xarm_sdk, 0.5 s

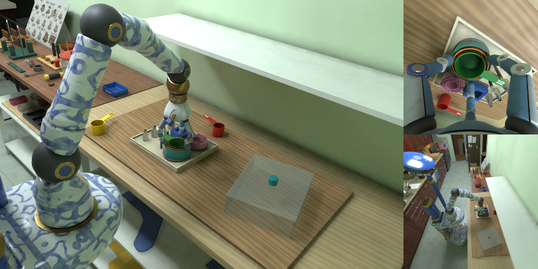R 483 14 951, 0 -1 -100, 0 100 -1, 73, tips 0 -45 146, 39 22 146, -39 22 146. Base. Camera -216 -694 1585, 65 55 -52, 68 -73 6
arm.set_servo_cartesian([483.1, 13.9, 950.7, -179.3, 0.2, -179.9])
arm.set_gripper_position(439)
arm.move_thumb(0.0, -45.0, 146.0)
arm.move_index(38.7, 22.1, 146.2)
arm.move_middle(-38.5, 22.2, 146.1)
base.move(0.0, 0.0, 0.0)

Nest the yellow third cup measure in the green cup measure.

arm.set_servo_cartesian([479.4, 28.1, 965.2, -179.8, 0.3, -182.9])
arm.set_gripper_position(448)
arm.move_index(39.0, 22.5, 146.3)
arm.move_middle(-38.8, 22.3, 146.1)
